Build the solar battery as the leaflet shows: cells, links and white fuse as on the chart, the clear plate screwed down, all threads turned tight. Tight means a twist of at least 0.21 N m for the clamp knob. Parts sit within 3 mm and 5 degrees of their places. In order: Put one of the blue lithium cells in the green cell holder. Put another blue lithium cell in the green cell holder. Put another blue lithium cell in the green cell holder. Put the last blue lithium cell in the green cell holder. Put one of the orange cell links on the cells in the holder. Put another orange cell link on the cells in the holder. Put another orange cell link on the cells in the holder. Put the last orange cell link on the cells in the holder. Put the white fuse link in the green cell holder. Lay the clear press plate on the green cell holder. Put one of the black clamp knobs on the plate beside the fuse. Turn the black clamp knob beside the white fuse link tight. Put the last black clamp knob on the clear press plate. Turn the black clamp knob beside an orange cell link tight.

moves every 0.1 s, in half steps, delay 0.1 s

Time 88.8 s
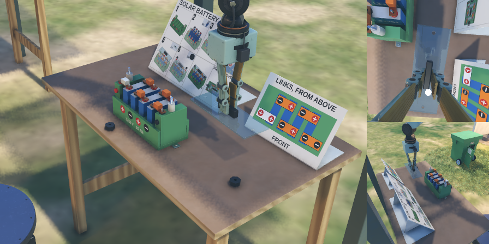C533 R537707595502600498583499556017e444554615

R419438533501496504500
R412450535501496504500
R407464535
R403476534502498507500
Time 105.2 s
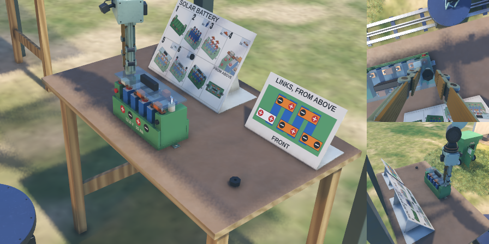C533 R459700642500600500466500594043e410508643

R500500500500424500500
R500500500500422500500
R500500500500422500500
R498500499500424500500
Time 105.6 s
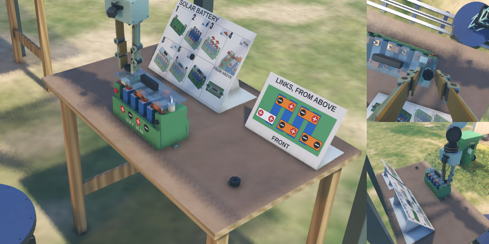C533 R459700642501600501419500559043e410508642

R500500500500424500500
R501500498500422500500
R500500500500424500500
R500500500500424500500
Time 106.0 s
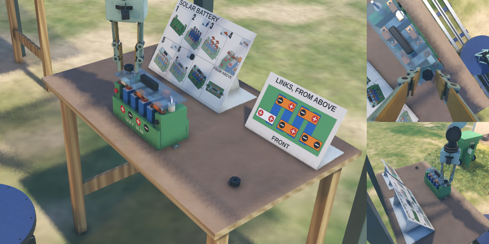C533 R459700642500600501400500504043e410508642

R500500500500424500460
R500502500500438500460
R500500500500462500460
R500500500500484500462
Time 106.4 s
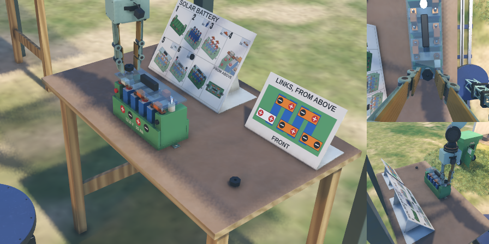C533 R459700642500600501413500451038e411508642

hold
R498500499500520500500
R498500499500554500500
R498500499500574500500
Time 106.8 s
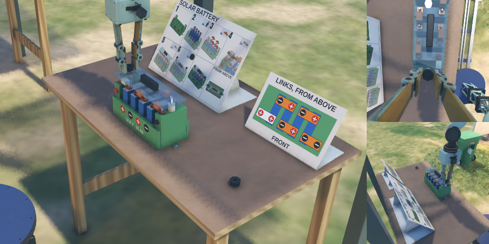C533 R459701642500600501414500449030e411509642

R500498500500580500500
R500498500500580500500
R500498500500580500500
R500498500500580500500
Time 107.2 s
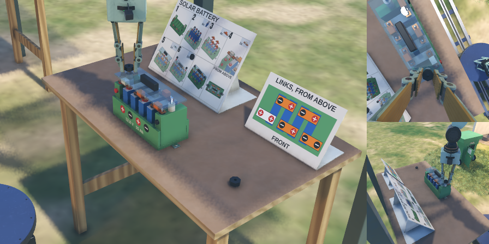C533 R459701642500600501400500505030e410508642

R500498500500578500500
R500498500500578500500
R500498500500578500500
R500498500500578500500
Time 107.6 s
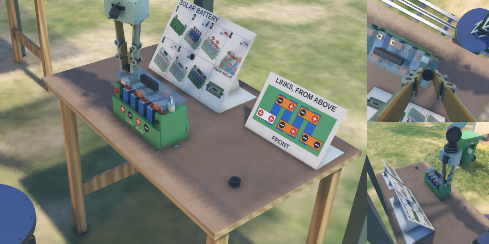C533 R459701642501600500421500561030e410508642

R500498500500578500500
R500498500500578500500
R501498498500578500500
R501498498500578500500
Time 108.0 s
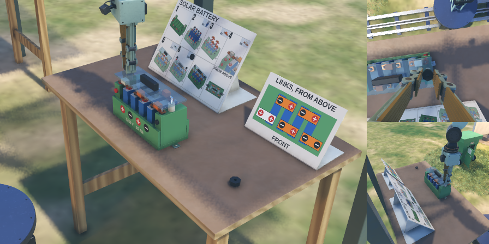C533 R459701642501600500470500595030e410508643

R501498498500578500500
R501498498500580500500
R501498498500580500500
R501498498500578500500
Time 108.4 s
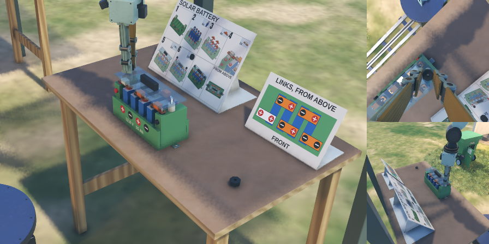C533 R459701642500600500530500596030e410508643

R501498498500578500500
R501498498500578500500
R501498498500578500500
R499498497500580500500
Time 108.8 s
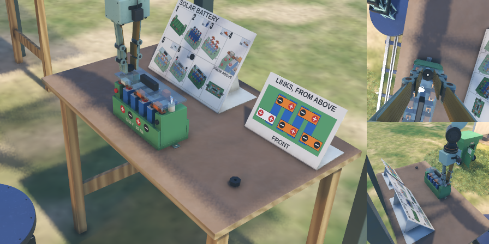C533 R459701642500600499579500562030e411509643

R499498497500582500500
R499498497500582500500
R499498497499582502500
R499498497497582501500
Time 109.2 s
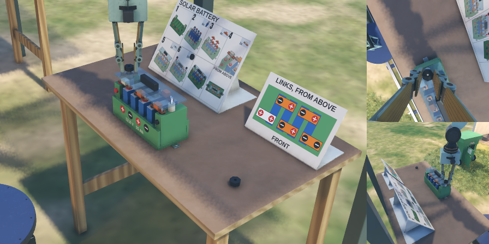C533 R459701642500600500600500504030e411509643

R499498497500582500500
R499498497500582500500
R499498497500582500500
R499498497499580502500
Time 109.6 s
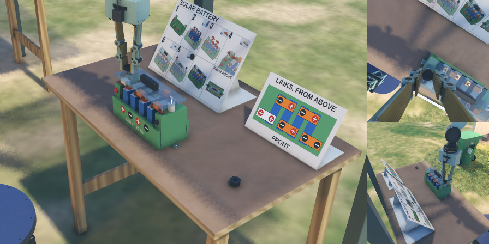C533 R459701642500600501583500444030e411509642

R499498497499580502500
R498498499499582502500
R498498499500570500500
R499496497500538500500
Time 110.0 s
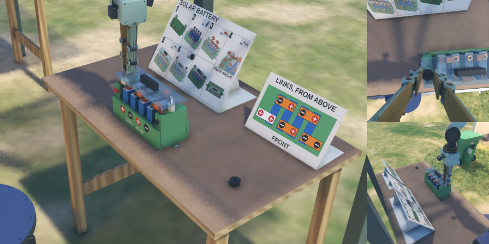C533 R459701642499600500535501406030e411509642

R499496497500510500500
hold
hold
R498496499500498500514
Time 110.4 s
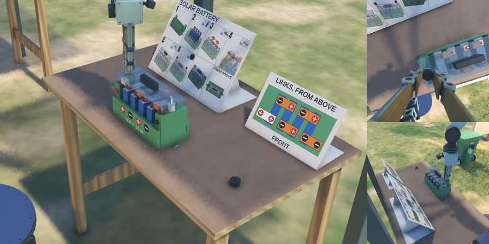C533 R459701642499600500519501402030e411509642

hold
hold
hold
R500500500
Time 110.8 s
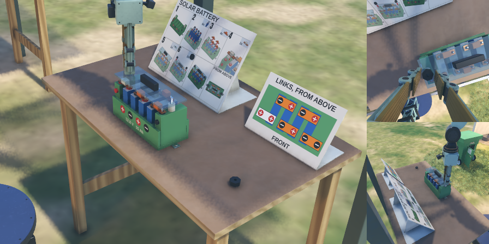C533 R459700642500600500519500402044e411509642

hold
R500500500500486500500
R500500500500454500500
R500500500500428500500
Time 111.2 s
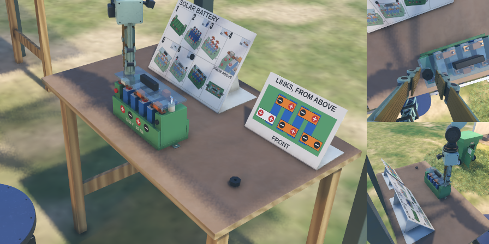C533 R459700642499600500523501403044e411508642

R500500500500418500500
R500500500500416500500
R500500500500416500500
R500500500500418500500
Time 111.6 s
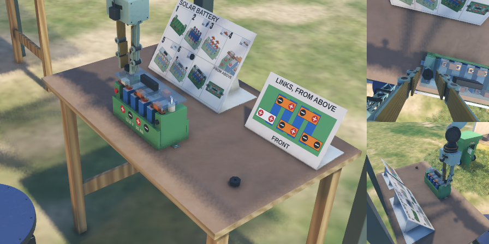C533 R459700642499600500574501432044e411509642

R500500500500420500500
R500500500500420500500
R500500500500420500500
R500500500500420500500
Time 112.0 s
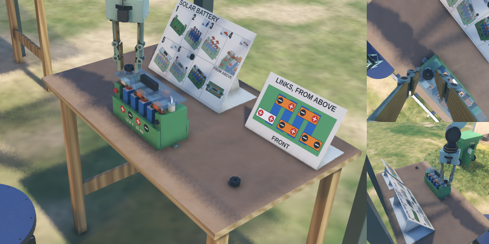C533 R459700642499600500599501489044e411509643

R500500500500420500500
R500500500498420499500
R500500500498420499500
R500500500500420500500
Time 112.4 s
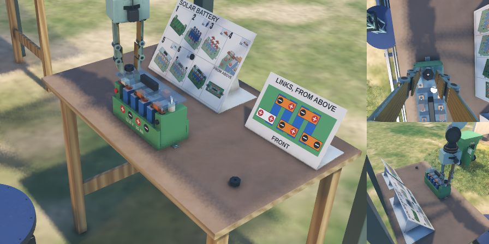C533 R459700642500600499588501548044e410508643

R500500500500420500500
R500500500500420500500
R500500500500422500500
R500500500500422500500
